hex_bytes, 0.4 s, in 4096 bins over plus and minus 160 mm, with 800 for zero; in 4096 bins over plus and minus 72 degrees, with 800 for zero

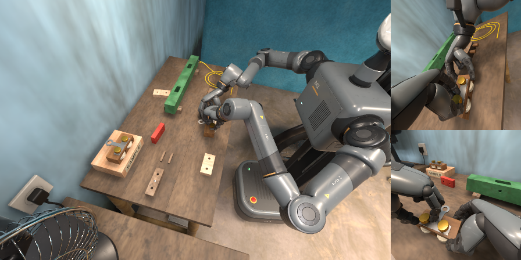R 114 645 605, 10 82 -57, -99 15 4, 43, tips 16 17 123, 26 76 125, 6 77 125, -14 43 56. L 118 617 527, 1 100 0, 57 -1 -82, 22, tips 17 -28 124, 25 -66 124, 6 -68 124, -13 -40 65. Base. Camera 674, 5 78 62, 100 -6 0

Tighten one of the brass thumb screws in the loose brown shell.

800800800800800800B488008008008008008008008008008008008007FE7F57FF80E8013AADAE7FA7D78007FC84980480083B80080080081C800800800
